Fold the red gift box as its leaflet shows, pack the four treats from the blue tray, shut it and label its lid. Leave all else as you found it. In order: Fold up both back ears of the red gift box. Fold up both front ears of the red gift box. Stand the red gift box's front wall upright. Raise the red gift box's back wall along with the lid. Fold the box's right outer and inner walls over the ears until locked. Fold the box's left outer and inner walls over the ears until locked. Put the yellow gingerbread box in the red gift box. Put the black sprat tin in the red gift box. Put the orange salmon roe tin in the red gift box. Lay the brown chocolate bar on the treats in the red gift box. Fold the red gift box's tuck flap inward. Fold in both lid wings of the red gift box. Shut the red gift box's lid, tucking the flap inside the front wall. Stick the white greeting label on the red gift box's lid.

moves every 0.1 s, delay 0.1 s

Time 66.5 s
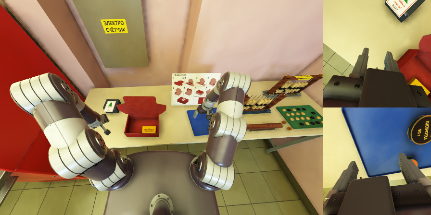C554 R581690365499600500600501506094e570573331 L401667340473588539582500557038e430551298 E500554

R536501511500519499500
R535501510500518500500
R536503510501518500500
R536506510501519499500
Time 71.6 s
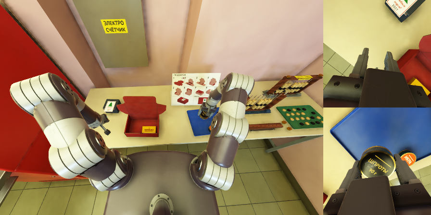C554 R583688367501600500598499479073e571572330 L401667340473588539582500557038e430551298 E500554

R446497482499485501500
R445497482500485501500
R445498482500484501500
R446497482500484501500
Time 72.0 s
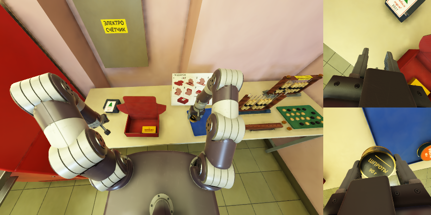C554 R561687359501600500600499500073e557567329 L401667340473588539582500557038e430551298 E500554

R445498481499484501500
R445497483499484500500
R444498485499485500500
R444498488500486501500
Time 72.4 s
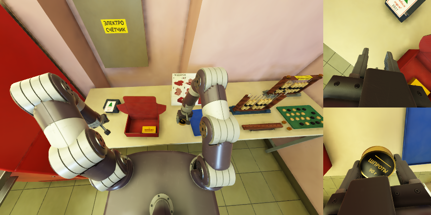C554 R539686352501600500597499523073e541564327 L401667340473588539582500557038e430551298 E500554

R443498491500487502500
R443498495500487502500
R443499497500488501500
R442499498500488501500
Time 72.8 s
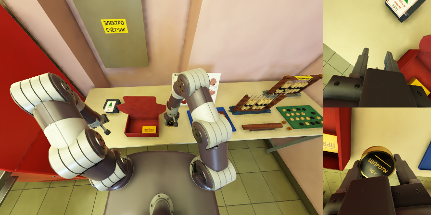C554 R516686349501600500591499541073e526564323 L401668340473588539582500557038e431551298 E500554

R442499498500488501500
R443499499500488501500
R444499499500488501500
R444499499500489501500
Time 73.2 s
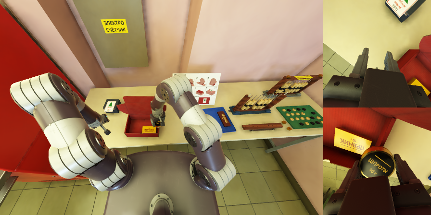C554 R492686348501600500583499556073e512568319 L401668340473588539582500557038e431551298 E500554

R444498499500489501500
R443498499500488501500
R443500499501488501500
R447507499501490501500
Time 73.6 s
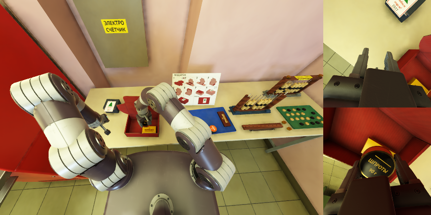C554 R469686348501600499573500569073e500576316 L401668340473588539582500557038e431551298 E500554

R452516499500492501500
R467531499500495502500
R483543499
R494545500501499501500
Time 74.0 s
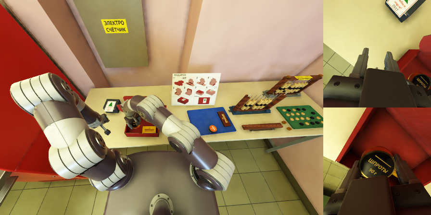C554 R450693348501600499564500576073e491591315 L401668340473588539582500557038e431551298 E500554

R499540499
R500530499
R500519499500500501514
R500508499
